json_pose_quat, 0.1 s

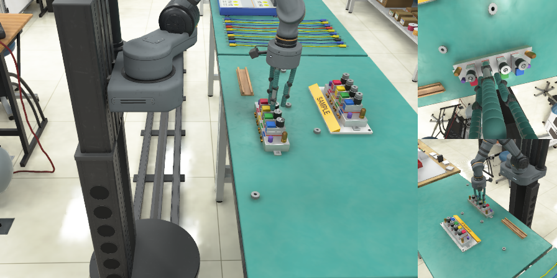R 452 58 87, -3 -1 -100, 49 -87 -1, 35. Base. Camera 165 -1079 759, 5 81 -58, 100 -5 3
{"arm": {"position": [0.452, 0.058, 0.087], "rotation": [0.000, -0.967, -0.256, 0.013], "gripper": 0.035}, "base": [0.000, 0.000, 0.000]}

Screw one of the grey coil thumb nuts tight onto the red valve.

{}
